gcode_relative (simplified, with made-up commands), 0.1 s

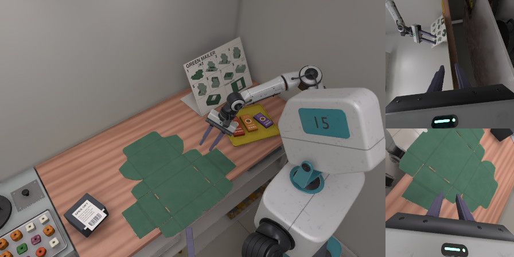R 512 -49 110, 20 41 -89, 89 30 34, 40. L 318 267 4, 76 -65 0, 0 0 -100, 34. Base. Camera 2 571 1108, 47 -48 -74, -72 -69 0

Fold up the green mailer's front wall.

T2 G91 G1 X7.5 Y-6.3 Z0.3
